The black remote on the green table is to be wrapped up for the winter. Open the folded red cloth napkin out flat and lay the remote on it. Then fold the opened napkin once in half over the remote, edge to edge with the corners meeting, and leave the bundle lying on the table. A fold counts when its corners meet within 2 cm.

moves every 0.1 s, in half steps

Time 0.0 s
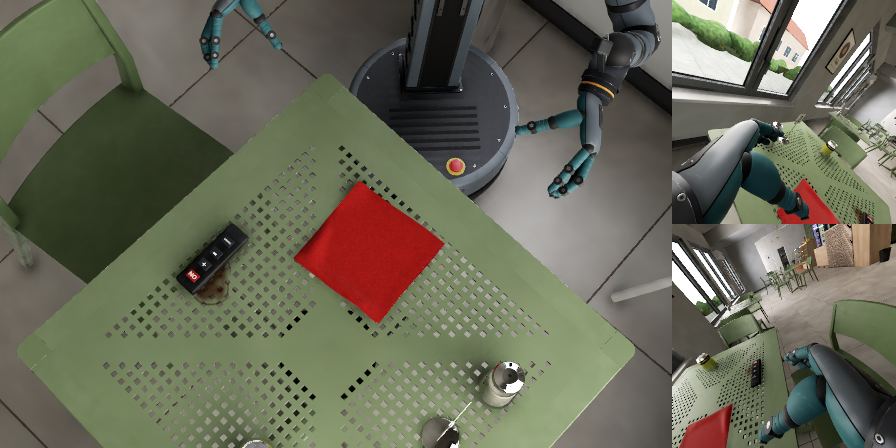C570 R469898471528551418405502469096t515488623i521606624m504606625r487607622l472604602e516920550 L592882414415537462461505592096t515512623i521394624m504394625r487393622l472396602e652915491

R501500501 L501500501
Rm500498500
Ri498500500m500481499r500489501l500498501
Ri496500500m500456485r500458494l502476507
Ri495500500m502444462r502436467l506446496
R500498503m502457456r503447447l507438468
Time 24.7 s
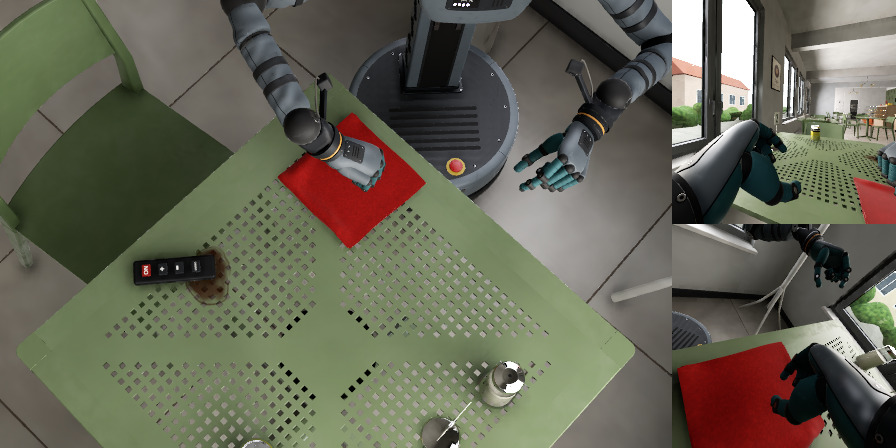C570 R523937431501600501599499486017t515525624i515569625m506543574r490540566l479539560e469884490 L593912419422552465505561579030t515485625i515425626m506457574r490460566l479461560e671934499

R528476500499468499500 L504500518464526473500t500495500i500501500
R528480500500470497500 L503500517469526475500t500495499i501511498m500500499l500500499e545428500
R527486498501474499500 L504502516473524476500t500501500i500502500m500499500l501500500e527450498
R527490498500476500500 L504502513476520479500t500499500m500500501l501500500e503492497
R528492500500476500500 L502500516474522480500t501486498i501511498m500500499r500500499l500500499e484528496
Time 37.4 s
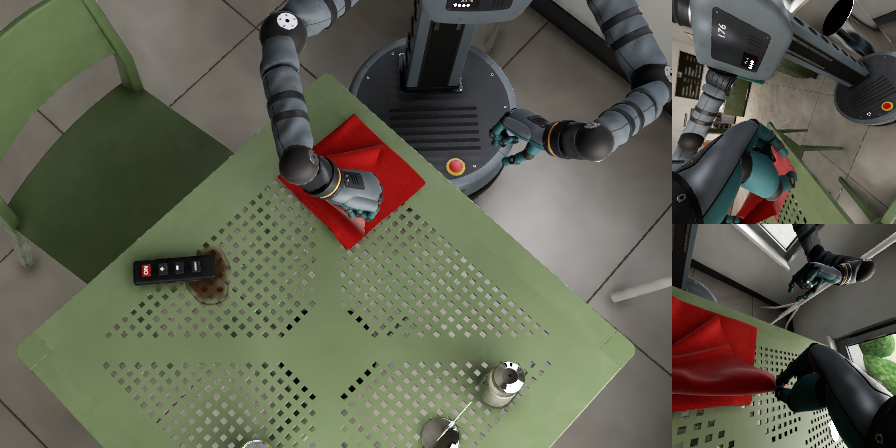C570 R517916402500598478598504518000t514540624i520553626m506545563r490543556l478542551e486876469 L583922435457588481542500409015t515474624i515433625m506457574r490460566l478461560e651906462

R437472444480540492500 L404512478500500497500
R437488441479540490500e499504499 L404516481500498497500
R439502443480540489500 L407524484501498496500
R443514447479538487500 L412530490
R450528454479538487500 L422534494500500497500
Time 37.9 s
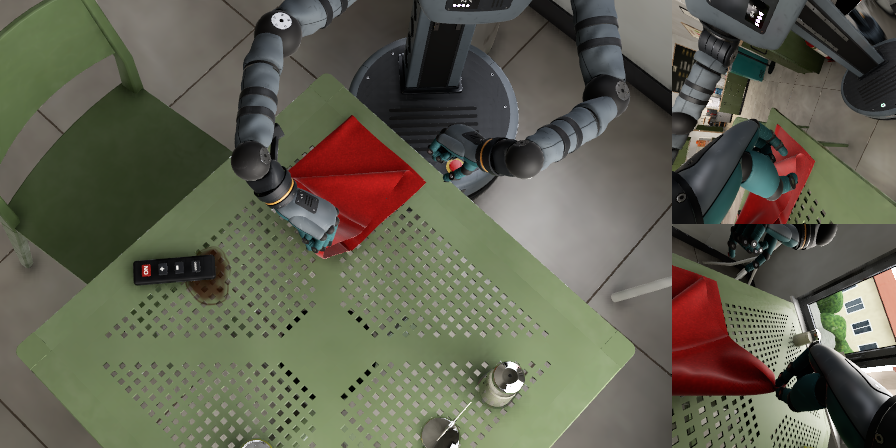C570 R499914385498592461598494481000t512541624i520552626m506545563r490543556l478542551e484878470 L557928430460590482542500409017t515475625i515431625m506457574r490460566l478461560e629904455

R464530465480534489500 L441532498
R477524478483528489500 L459526502500500500500
R491512492490516493500 L482516504500500500500
hold
hold
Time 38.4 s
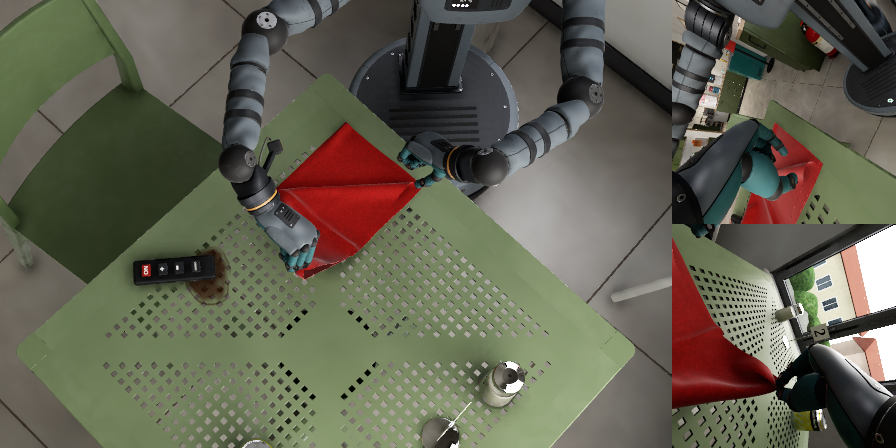C570 R492919379496587451591483462000t512542624i520551626m506545563r490543556l478542551e479883474 L547934429462591482542500409017t515475625i515431625m506457574r490460566l478461560e620905455

hold
L501498501
hold
hold
R504498504
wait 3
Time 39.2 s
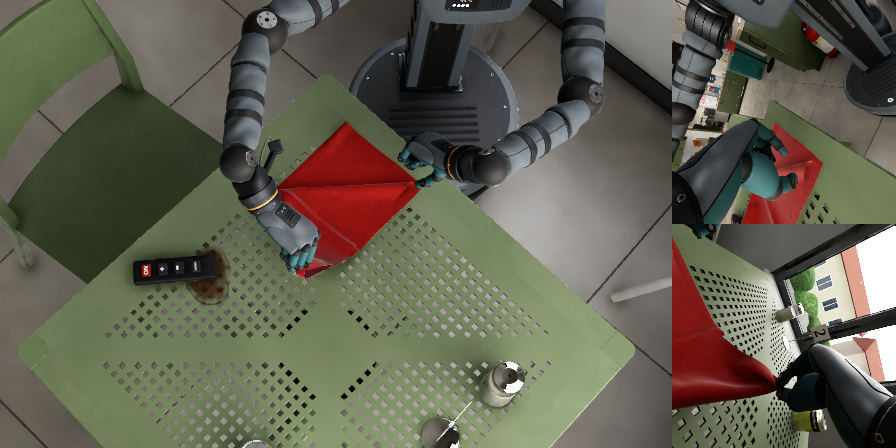C570 R493919379496587451591483462000t512542624i520551626m506545563r490543556l478542551e479883474 L547934429462591482542500409017t515475625i515431625m506457574r490460566l478461560e619905455

L493518501t500504500i500495500e494494500
L484538502e489498500
L486542503i500496500e487500499
L490538504e492502500
L497528503e493500499
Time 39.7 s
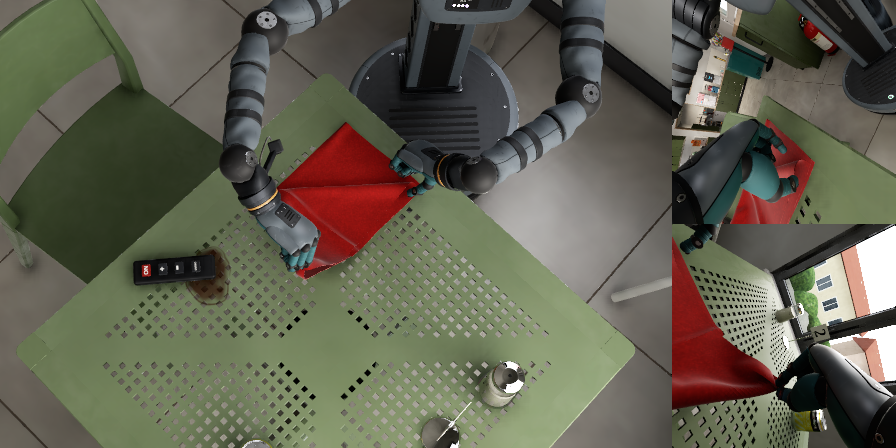C570 R493919379496587451591483462000t512542624i520551626m506545563r490543556l478542551e479883474 L543943429462591482542500409023t515479625i515427625m506457574r490460566l478461560e618905455

L500520503e496502501
L503510503500498500500e497500500
L503502503
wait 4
L503498503
L504498504
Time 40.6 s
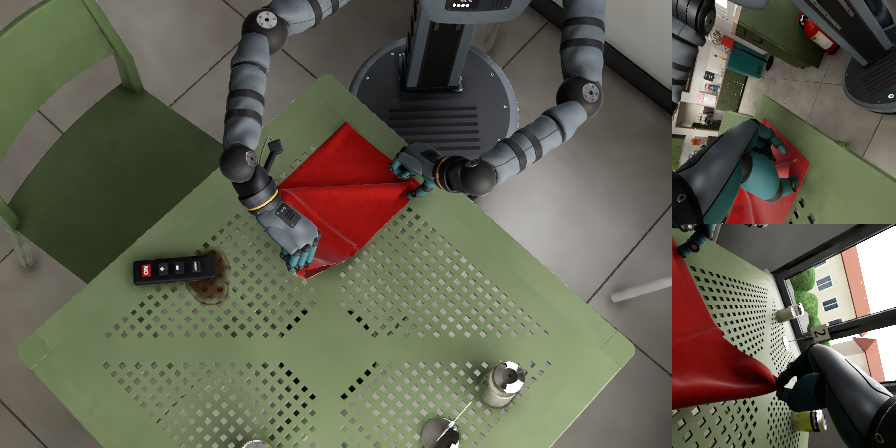C570 R493919379496587451591483462000t512542624i520551626m506545563r490543556l478542551e479883474 L543945429462591482543500410023t515479625i515427625m506457574r490460566l478461560e619905455

hold
hold
hold
Lt500494500i500504500
hold
Lt500494500i500504500
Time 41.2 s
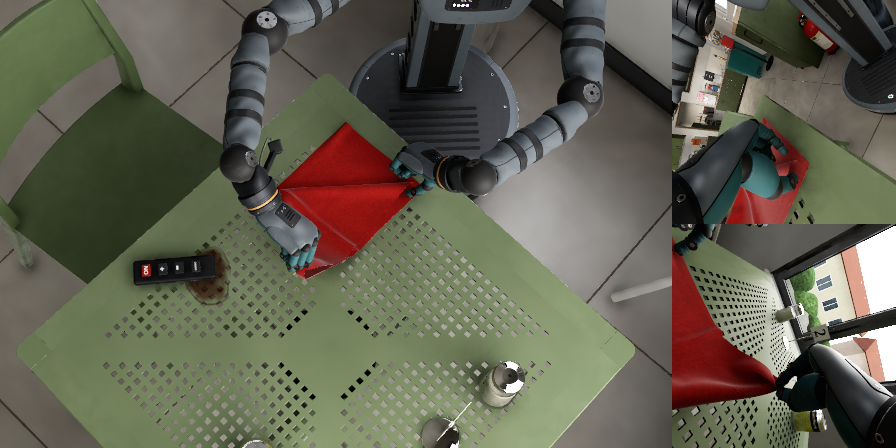C570 R493919379496587451591483462000t512542624i520551626m506545563r490543556l478542551e479883474 L544945429462591482543500410017t515474625i515430625m506457574r490460566l478461560e619905455

Lt500495500i500504500
Lt500495500i500504500
Lt500495500i500504500
Lt500496500i500505500
Lt500495500i500505500
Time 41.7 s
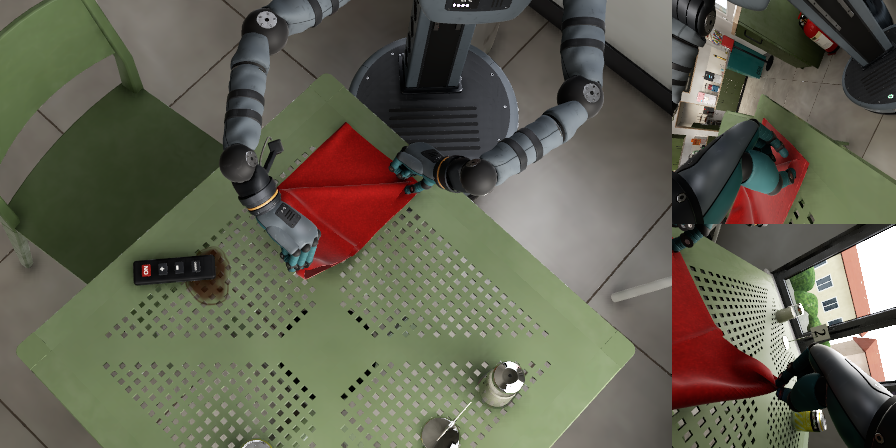C570 R493919379496587451591483462000t512542624i520551626m506545563r490543556l478542551e479883474 L544945429462591482543500410008t515468625i515434625m506457574r490460566l478461560e619905455

Lt500495500i500505500
Lt500495500i500505500
Lt500495500i500505500
Lt500495500i501505500
Lt500495500i501505500
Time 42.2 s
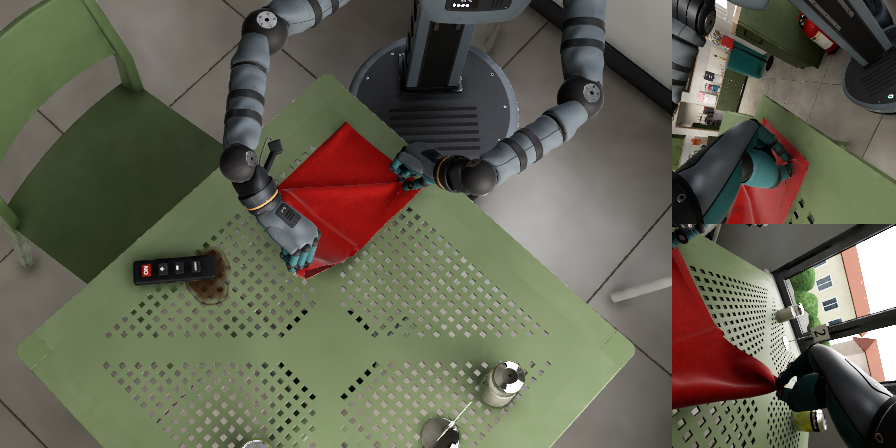C570 R493919379496587451591483462000t512542624i520551626m506545563r490543556l478542551e479883474 L544945429462591482543500410000t515461625i516443626m506457574r490460566l478461560e619905455

Lt500494500i501505500
Lt500494500i500505500
Li500506499
Lt500494499i501508498
Lt501493498i501505498
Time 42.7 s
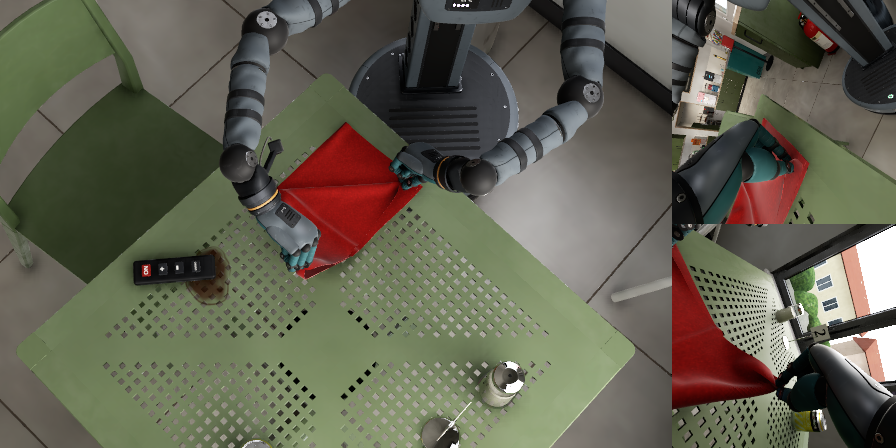C570 R493919379496587451591483462000t512542624i520551626m506545563r490543556l478542551e479883474 L544945429462591482543500410000t515459626i516445627m506457574r490460566l478461560e619905455

Lt501488497i502510497m500500499r500500499l501500499
Lt502482494i503516494m500500497r500500497l501500497
Lt502480493i503520493
Lm500500497r500500497
Lm500500497r500500497l501500497
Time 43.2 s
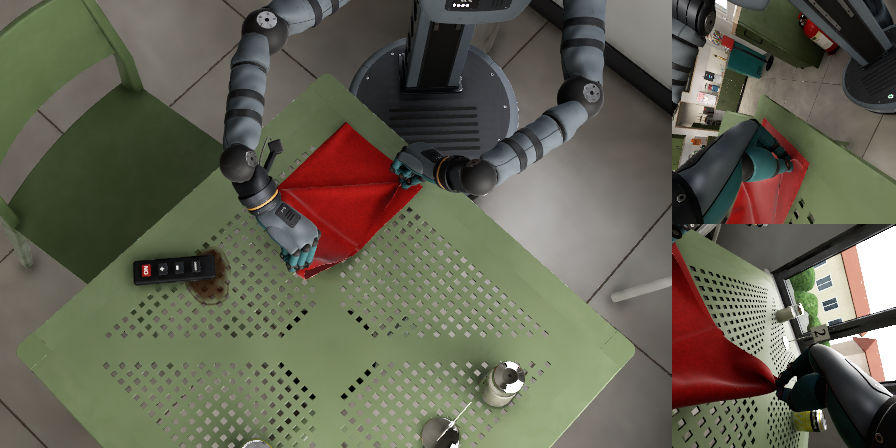C570 R493919379496587451591483462000t512542624i520551626m506545563r490543556l478542551e479883474 L544945429462591482543500410000t515457626i516445627m506456571r490460563l479461557e619905455

Lm500500497
Lm500500497r500500497
Lm500500497r500500497l500500498
Lm500500497l500500498
Lm500500497r500499497l500499498
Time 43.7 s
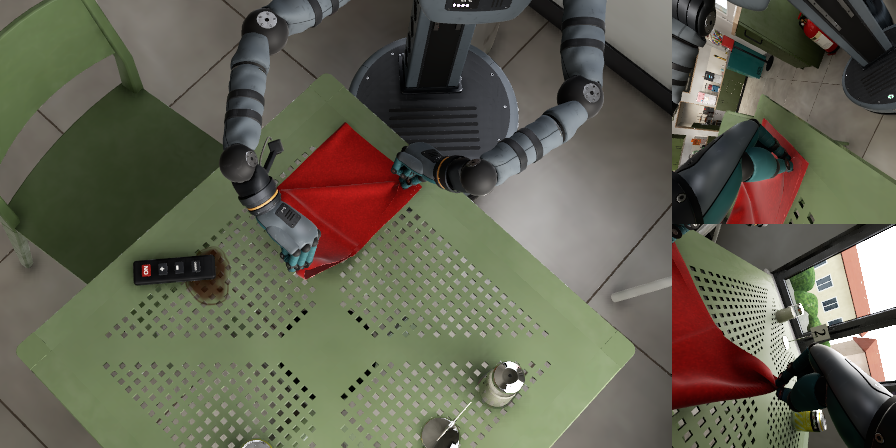C570 R493919379496587451591483462000t512542624i520551626m506545563r490543556l478542551e479883474 L544945429462591482543500410000t515457625i516445627m506456566r491460558l479461553e619905455

Lm500500497
Ll500499499
Lm500499498r499499499l500499499
hold
Lr499499499l500499499
Lr500499499
Lr500498499
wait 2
